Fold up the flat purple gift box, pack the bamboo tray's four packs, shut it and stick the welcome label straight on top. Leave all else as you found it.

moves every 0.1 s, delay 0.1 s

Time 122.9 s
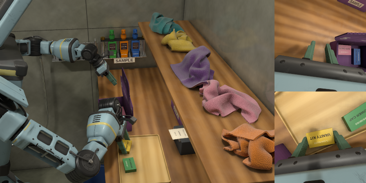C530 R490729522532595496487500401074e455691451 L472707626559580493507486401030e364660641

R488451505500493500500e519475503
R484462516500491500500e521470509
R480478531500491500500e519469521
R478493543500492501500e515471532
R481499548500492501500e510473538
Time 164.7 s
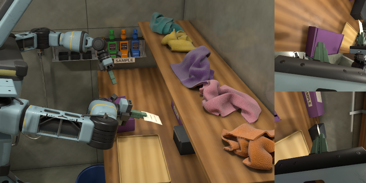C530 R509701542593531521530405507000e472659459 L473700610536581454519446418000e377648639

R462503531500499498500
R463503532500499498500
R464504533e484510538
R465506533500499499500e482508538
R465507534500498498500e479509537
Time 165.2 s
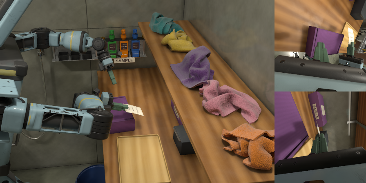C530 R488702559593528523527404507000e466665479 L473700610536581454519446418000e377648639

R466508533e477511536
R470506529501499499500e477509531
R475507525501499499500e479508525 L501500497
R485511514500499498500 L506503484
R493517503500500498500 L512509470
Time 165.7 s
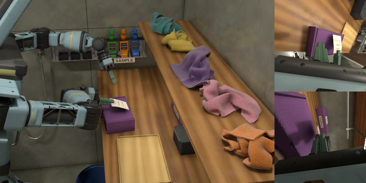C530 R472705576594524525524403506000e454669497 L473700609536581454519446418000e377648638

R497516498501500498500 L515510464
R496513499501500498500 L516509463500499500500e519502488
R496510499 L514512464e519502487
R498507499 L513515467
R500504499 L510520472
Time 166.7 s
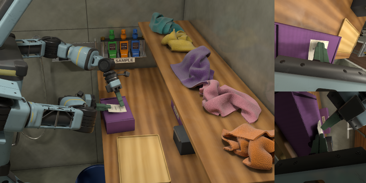C530 R469714576595521525520402505000e450675499 L483715580536581454520446418000e391655626

hold
R499498501500499500510 L500504499
R499496501
hold
R500499500
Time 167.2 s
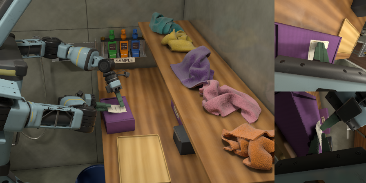C530 R468713577594521526520402506010e450675499 L483715580536581454520446418000e392655626

R496499498
R490499497
R484499495
R478498494
R472496492e494502506
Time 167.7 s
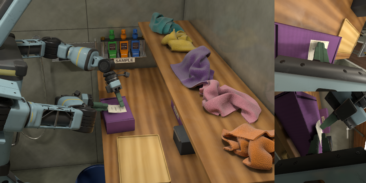C530 R464713575594521526520402506010e449675499 L483715580536581454520446418000e392656626

R471493490500500500540 L500503498
R487490484501500504540 L499498498
R505488475503500508540 L495493497
R515487471504500510534 L485494495
R515488471503500510500 L477499494e484493515
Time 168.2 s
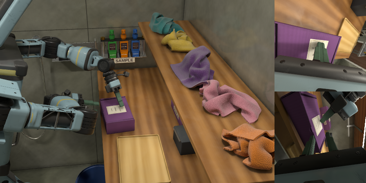C530 R455708567593526527526404504040e452676495 L483714580536581454520446418000e391655627

R513488472503499510500e523490467 L481507497
R514487472503499510500 L491510499
R515487472503499510500 L498507499500500500500
R514489472503500509500 L499503499
R508493483502500506500 L498498499
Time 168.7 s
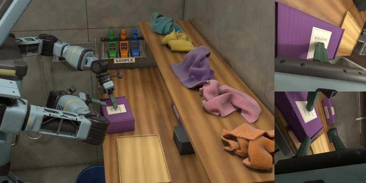C530 R462701551585542530545411499060e464671475 L475716578536581454519446418000e386654631

L495494498
L486494497
L478498495
L482506496
L492511498
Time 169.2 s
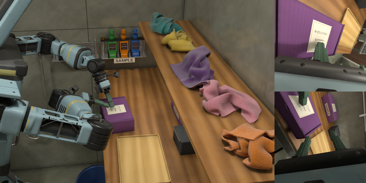C530 R464699547583546531550413498060e466670469 L470714577536581455520446418000e382652634

L498508499
L499503499
L500496499
L500487501500500501540
L501475509
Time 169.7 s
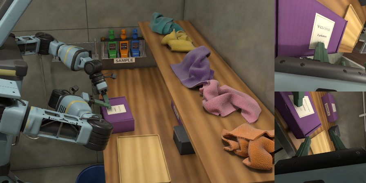C530 R464700547583546531549413498060e466670470 L467716576536581455520446418000e381653635

L501470519e493483508
L502472527
L504477532
L506480535
L505483532
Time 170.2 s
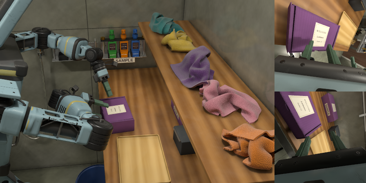C530 R464700547583546531549413498060e466670470 L469702587536582455520446418040e378647638

L503490520
L501497507
hold
hold
L500500500
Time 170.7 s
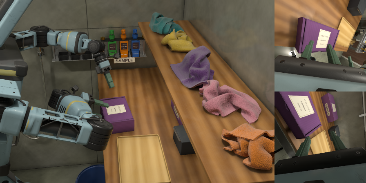C530 R464700547583546531549413498060e466670470 L470697596536582454520446418040e376645639

hold
hold
hold
hold
hold
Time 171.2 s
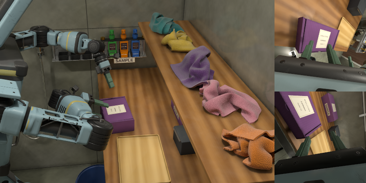C530 R464700547583546531549413498060e466670470 L470697596536582455520446418040e376645639

done
